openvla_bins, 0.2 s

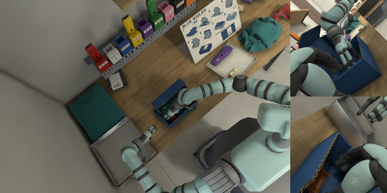R 165 115 1246, 8 29 95, -82 56 -11, 57, tips 14 3 105, 18 72 105, 3 72 105. L 44 212 1159, 43 -3 90, -46 86 24, 53, tips 13 -6 105, 18 -72 106, 4 -72 105. Base. Camera 1268, -19 -34 -92

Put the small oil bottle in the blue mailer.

133 121 97 129 132 136 170 128 128 128 128 127 128 129 127 128 128 128 128 128 128 128 168 128 128 128 128 128 128 128 128 128 128 128 128
